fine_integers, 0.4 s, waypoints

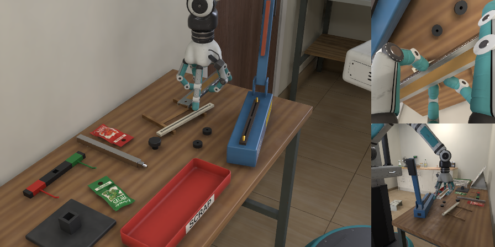R 497 351 122, -1 0 -100, 94 34 -1, 34, tips 0 -24 133, 100 -33 140, 14 20 132, -14 21 132, -95 -31 143. Base. Camera -346 1079 731, 66 -52 -54, -63 -78 -3
49733,35094,12208,-18099,-25647,85,3357,0,-2432,13285,10025,-3255,13979,1434,2046,13217,-1428,2060,13236,-9462,-3076,14320,0,0,0

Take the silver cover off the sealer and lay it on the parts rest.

61967,39137,7049,-20909,-23452,70,1912,0,-1712,12815,10085,-3273,13924,1198,1383,12837,-1201,1380,12905,-9453,-3071,14327,-6,-4,-1
